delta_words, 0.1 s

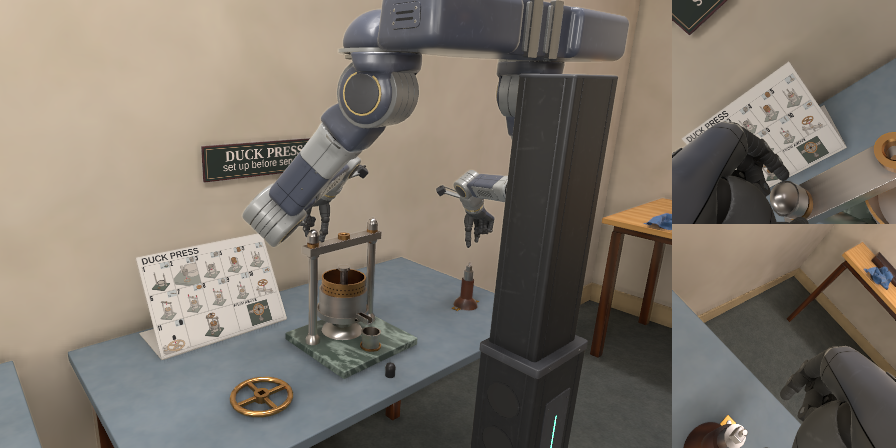R 456 510 1568, 0 100 0, 62 0 79, 31, tips 15 15 124, 15 79 125, 6 44 74, -10 40 66, -22 39 59. L -49 402 1268, 1 100 1, 71 0 -71, 23, tips 15 -20 125, 15 -73 126, 6 -44 74, -10 -40 66, -21 -39 59. Base. Camera 740, 1 28 96, 100 -2 0

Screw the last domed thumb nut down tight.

R right 0 open 1t499500500i500501500m500500500r500500500l500500499 L left 1 down 2 ccw 26 tipleft 1t500500500i500500500m500500499r500500500l500500500 B500500500
